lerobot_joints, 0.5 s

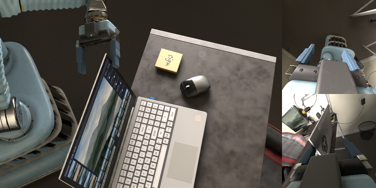R joints -76 48 -85 95 -45 98 125, 390 -299 164, -37 -90 -25, -83 44 -35, 94. L joints -24 12 1 62 -20 114 18, 424 203 214, 0 0 -100, 0 -100 0, 94. Torso joints 255. Camera 278 -805 959, 20 42 -89, 90 -44 0
{"right_j1.pos": -76.2, "right_j2.pos": 47.9, "right_j3.pos": -85.3, "right_j4.pos": 95.0, "right_j5.pos": -45.3, "right_j6.pos": 97.8, "right_j7.pos": 125.0, "right_grip.pos": 100, "left_j1.pos": -23.8, "left_j2.pos": 11.8, "left_j3.pos": 1.0, "left_j4.pos": 61.6, "left_j5.pos": -20.1, "left_j6.pos": 114.0, "left_j7.pos": 17.8, "left_grip.pos": 100, "t1.pos": 255.2}

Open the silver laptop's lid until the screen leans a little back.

{"right_j1.pos": -67.4, "right_j2.pos": 54.2, "right_j3.pos": -79.2, "right_j4.pos": 79.8, "right_j5.pos": -40.6, "right_j6.pos": 103.7, "right_j7.pos": 120.5, "right_grip.pos": 100, "left_j1.pos": -23.8, "left_j2.pos": 11.8, "left_j3.pos": 1.0, "left_j4.pos": 61.6, "left_j5.pos": -20.2, "left_j6.pos": 114.0, "left_j7.pos": 17.8, "left_grip.pos": 100, "t1.pos": 255.2}
